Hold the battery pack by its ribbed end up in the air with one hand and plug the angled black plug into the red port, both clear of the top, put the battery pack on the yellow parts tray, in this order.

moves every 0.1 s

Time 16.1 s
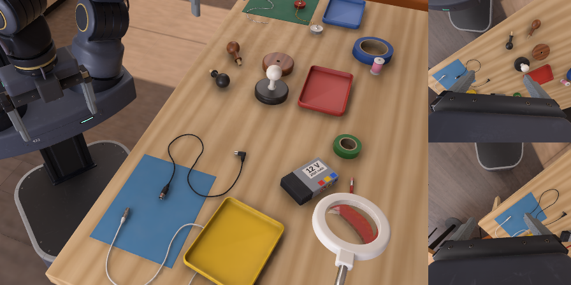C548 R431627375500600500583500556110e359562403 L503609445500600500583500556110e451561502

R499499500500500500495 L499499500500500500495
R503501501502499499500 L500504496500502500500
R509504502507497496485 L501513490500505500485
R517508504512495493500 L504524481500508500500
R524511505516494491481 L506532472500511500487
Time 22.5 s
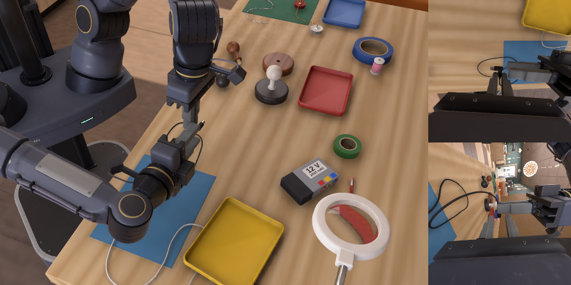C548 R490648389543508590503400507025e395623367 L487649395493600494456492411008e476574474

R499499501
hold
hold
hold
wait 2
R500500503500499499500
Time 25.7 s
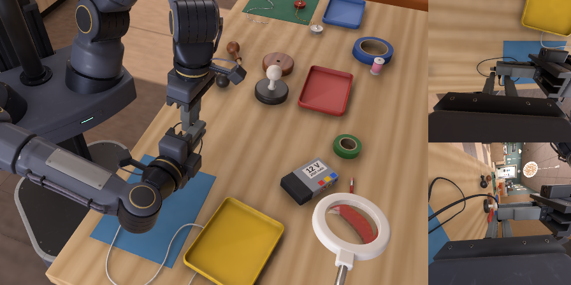C548 R493648394543508590503400507009e397623368 L487649395493600493456491411020e476574474

hold
L499494501
L499484502
L507479499502496498509
L521482493504490494500
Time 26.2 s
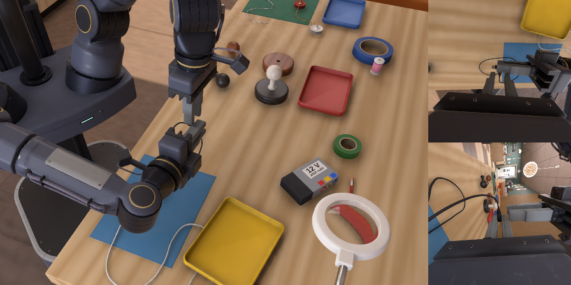C548 R493648394543508590503400507009e397623368 L490643394496600495460494409020e475573474

R499500497502501503500 L534493488505484490522
R500500493505504508500 L541506484506480488500
R501500487509507515500 L543513483506479486516
R502501482514510522500 L543515482505478485500
R502501478518512526500 L544515482503478484512
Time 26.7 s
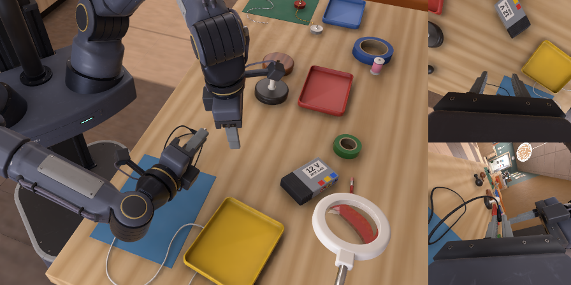C548 R494649388552506585529405488009e395623367 L513647386519598508497509400060e477580457

R502501477520513526500 L544515483502479483500
R502501478521513525500 L544514483501479483512
R502502478521512524500 L543514482500480483500
R502501477523511524500 L543517482500481482509
R502502477524511523500 L540520484499482482500
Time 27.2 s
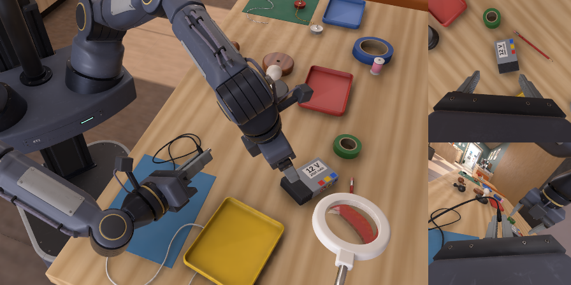C548 R496650375568501573560441446009e390622363 L537656376542588522537505407088e477597436

R502501480522510520500 L531523488498486486500
R501500485517508515500 L516524494498493492500
R500500491511505508500 L505517499
R499500497505502503500 L500508501
R499500500 L499502501500501500503
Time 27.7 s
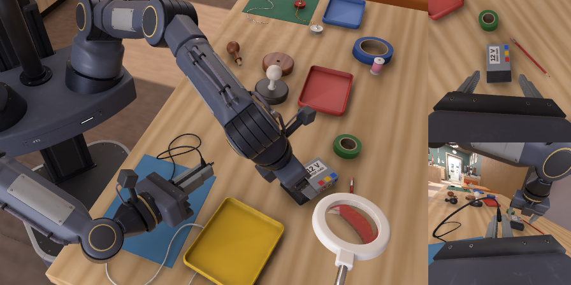C548 R497651369575499566562468429009e387621361 L543665373548584524546500411088e477608428

hold
L499499501500500500500
hold
L499499501
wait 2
L499503501
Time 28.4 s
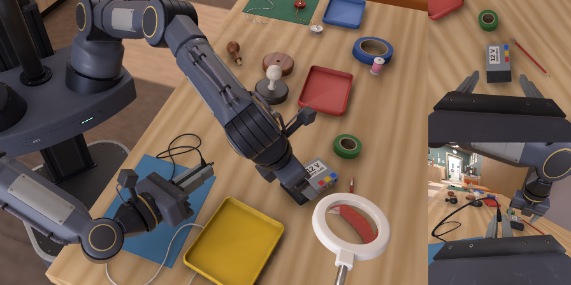C548 R497651369575499566562467429009e387621361 L543665373548584524546500411091e477608428

L500508502500500499496
L501514503
L502517502
L501518502
L500516502
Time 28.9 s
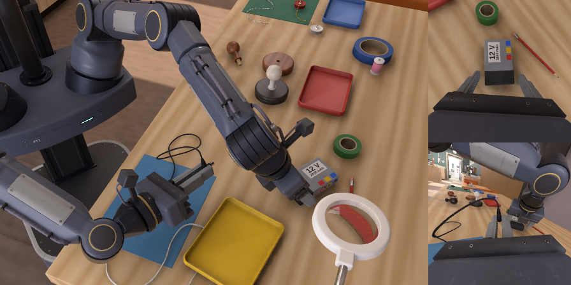C548 R497651369575499566562467429009e387621361 L544673374549584525546499411087e478610428

L500511501
L499506501
hold
L499499501
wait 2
L499499501500500500460
L499499501500500500460
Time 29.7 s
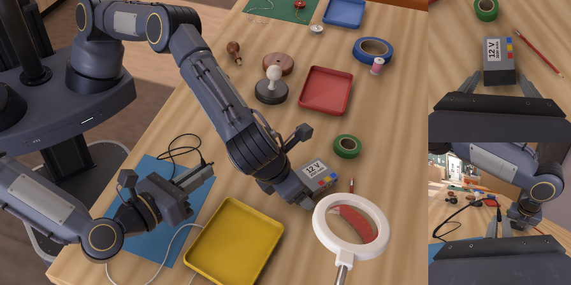C548 R497651369575499566562467429009e387621361 L545676374549584525546500411087e479612428

L499499501500500500460
hold
L499499501500500500466
hold
L499497501
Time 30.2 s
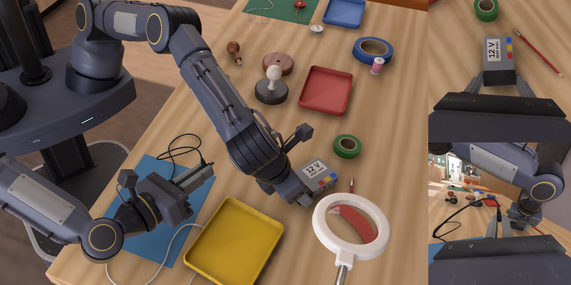C548 R497651369575499566562467429009e387621361 L545676374549584525546500411069e479612427

L498488501
L497476501500502500500e500492504
L491468504499509500500e501470518
L484466508498516500500e500453532
L478472510497521499500
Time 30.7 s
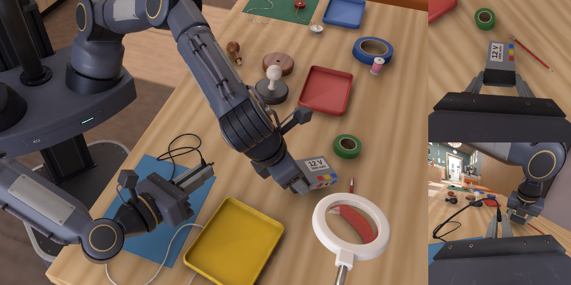C548 R497651369575499566563467429009e387621361 L541664376551584517534498406066e479599436

L474484510496525498500
L472491511496528497500
L471493512497528496500
L471494512497527494500
L470494512497528493500
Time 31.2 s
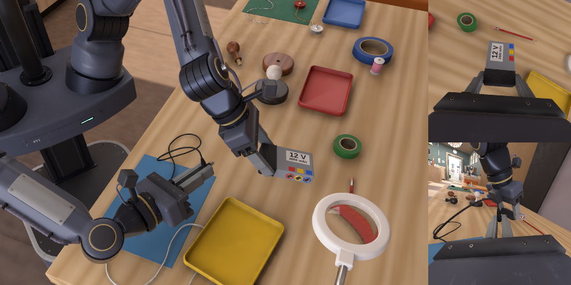C548 R497651369575499566562467429009e387621361 L527659381557580484484491402066e474577459

L470493512497528491500
L471493512497526490500
R501499503 L470493512497526488500
R505499506 L470493512497525486500
R508499509500501501500 L473494510497521488500
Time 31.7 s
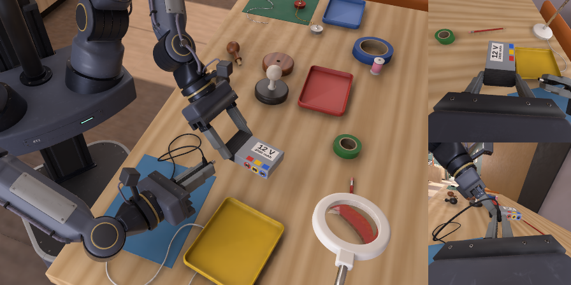C548 R498651370575499566563467429009e388622362 L511656387556567450437495423066e467567476

R509499509 L479495508498516490500
R506498507 L488496505499510493500
L495497502
R499499501
hold
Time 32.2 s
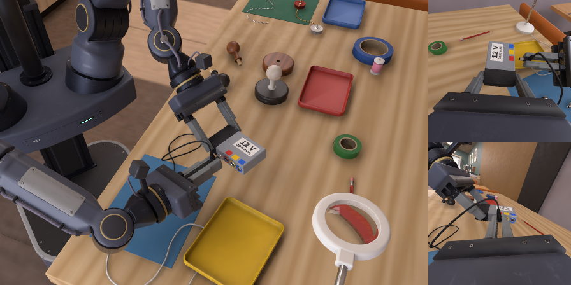C548 R501651373575500566562468429009e390621363 L505655389552561440425501434066e465566481

L499498500499500499500
R499500501501500501500
R500502501504499502500
R500505500508499504500
R501508500510498506500
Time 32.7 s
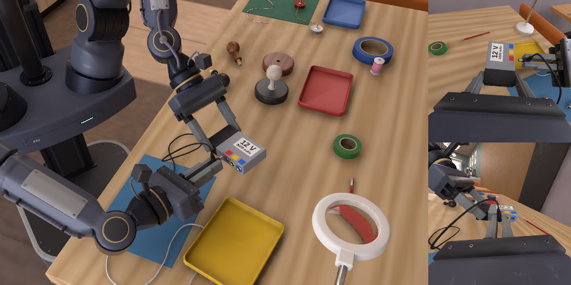C548 R501652373575499566564474428009e391623363 L505655389553560440425501434066e465566481

R501507500510498506500
R500505501508499505500
R499502500505500503500
R499501501
hold
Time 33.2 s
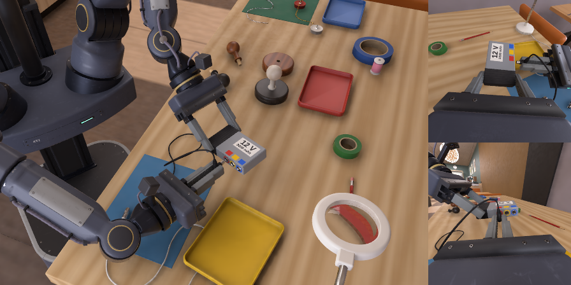C548 R502655373574496567567489426009e393627364 L505655389553560440425501434066e465566481

hold
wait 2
R500498501500500499500
R501498502
R502499503
R502499504
